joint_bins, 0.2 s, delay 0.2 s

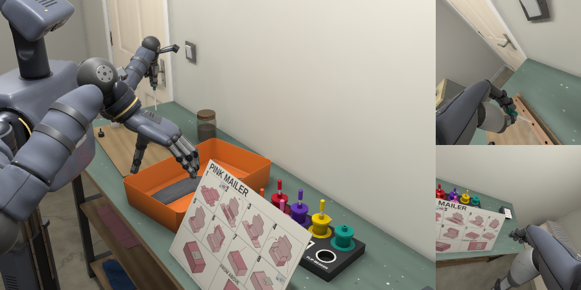R joints 89 54 -50 122 -99 100 -132, 459 -200 1321, 0 0 -100, 97 26 0, 96, tips 15 -12 123, 21 106 124, 4 106 125, -13 107 122, -28 104 102. L joints -26 47 93 82 3 -98 37, 1 832 1117, 0 1 -100, 52 -85 -1, 4, tips 15 -36 124, 23 -55 125, 6 -57 126, -10 -43 56, -22 -41 51. Torso joints 832. Base. Camera 792 -974 1783, -24 86 -44, 96 26 -2

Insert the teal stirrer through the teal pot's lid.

128 128 128 128 128 128 128 255 128 128 128 128 128 128 128 128 128 128 128 128 128 128 128 132 124 119 152 142 119 117 0 128 128 128 128 128 128 128 128 128 128 128 128 128 128 128 128 128 128 128
